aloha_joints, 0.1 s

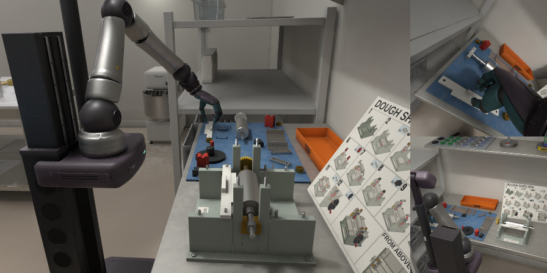R joints -85 33 -25 99 -34 38 89, 355 428 56, 0 0 -100, 100 3 0, 22, tips 15 28 125, 21 65 125, 4 66 125, -12 67 122, -27 68 109. Torso joints 574. Base. Camera 450 -843 439, -9 94 -34, 100 8 -2
[-1.478, 0.577, -0.428, 1.734, -0.585, 0.657, 1.552, 0.23, 0.015, 0.028, 0.125, 0.021, 0.065, 0.125, 0.004, 0.066, 0.125, -0.012, 0.067, 0.122, -0.027, 0.068, 0.109, 0.574, 0.000, 0.000, 0.000]

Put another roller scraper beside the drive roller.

[-1.480, 0.584, -0.430, 1.733, -0.586, 0.653, 1.559, 0.23, 0.015, 0.028, 0.125, 0.021, 0.066, 0.125, 0.004, 0.066, 0.125, -0.012, 0.066, 0.122, -0.027, 0.069, 0.109, 0.574, 0.000, 0.000, 0.000]
